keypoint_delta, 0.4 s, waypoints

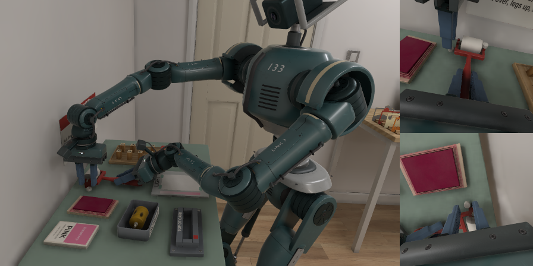R -307 482 760, 0 100 0, -100 0 4, 26. L -224 500 810, -86 50 3, 4 1 100, 18. Base. Camera 520, 3 37 93, 100 -7 0

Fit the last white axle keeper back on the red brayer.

R498522501499501500499500500 L500503500499500482500500517 B500500500
